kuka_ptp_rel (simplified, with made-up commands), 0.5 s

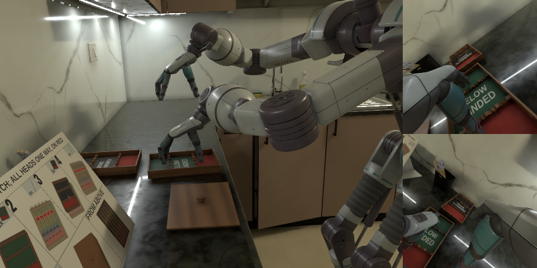R joints 74 65 -40 121 -124 82 -135, 676 -332 1067, 0 0 -100, 100 0 0, 119, tips 21 -14 152, 30 130 154, 6 130 155. L joints 91 13 -89 98 29 -80 78, 694 -189 850, 3 0 -100, -98 18 -3, 116, tips 21 10 153, 34 -126 154, 9 -126 154. Torso joints 470. Base. Camera 839 995 1284, -18 -94 -28, -98 19 -4

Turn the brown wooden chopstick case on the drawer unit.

R: PTP_REL {A1 0.00, A2 -0.03, A3 -0.01, A4 -0.10, A5 0.01, A6 -0.03, A7 -0.06}
L: PTP_REL {A1 -0.98, A2 -0.17, A3 -0.36, A4 -0.89, A5 -1.01, A6 0.85, A7 0.04}
L: GRIP(116.4)
